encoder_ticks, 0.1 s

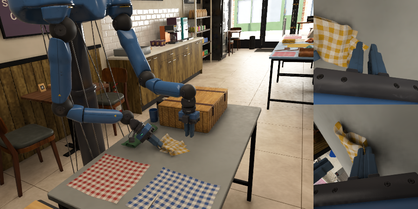R joints -39 -18 96 -31 -37 -38, 417 -30 821, 72 19 -67, -68 0 -73, 3. L joints -20 26 68 0 -94 -73, 559 37 880, 0 0 -100, 100 -5 0, 15. Torso joints 764. Base. Camera 993 -974 1451, -49 80 -34, 87 49 -7
1603,1845,3144,1700,1625,1618,3,1816,2342,2826,2049,980,1221,15,764,0,0,2048

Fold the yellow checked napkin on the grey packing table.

1603,1845,3144,1701,1624,1618,5,1806,2350,2792,2050,1005,1149,12,764,0,0,2048
